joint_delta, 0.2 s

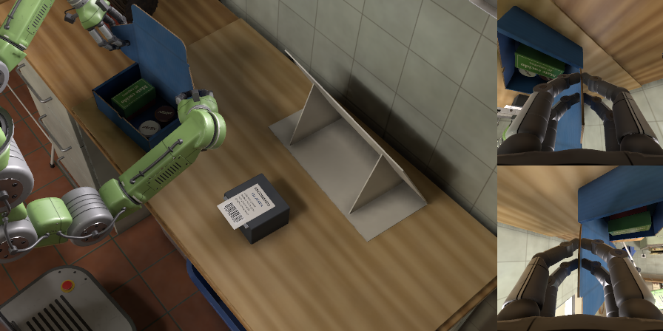R joints 12 -12 58 68 85 -106 -116, 592 -104 152, 45 70 -55, -84 54 -1, 0, tips 18 -6 146, 18 6 146, -18 6 146, -18 -6 146. L joints 13 -6 75 48 76 -128 -103, 589 188 155, 30 -44 -85, 83 56 1, 0, tips 19 7 146, 18 -5 145, -18 -4 146, -18 8 146. Torso joints 748. Base. Camera -13 -926 1298, 40 42 -82, 72 -70 0

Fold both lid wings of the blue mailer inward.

R468408510600380615548500t500532478i500459467m500459466r500541467 L481420529573429558578500t500469478i500542466m500542464r500459468 B500500500
